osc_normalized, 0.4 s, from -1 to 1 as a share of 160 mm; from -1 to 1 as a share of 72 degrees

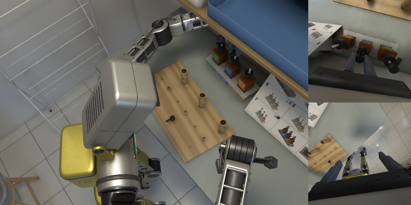R 379 -138 1209, 0 0 -100, 0 -100 0, 110. L 560 411 1035, 11 -24 -96, -40 88 -26, 24. Base. Camera 242 -325 2049, -6 48 -88, 98 -12 -13

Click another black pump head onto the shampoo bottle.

[0.000, 0.000, 0.000, 0.000, 0.000, 0.000, -1.00, 0.008, -0.014, -0.012, 0.175, 0.078, -0.001, 1.00, 0.000, 0.000, 0.000]
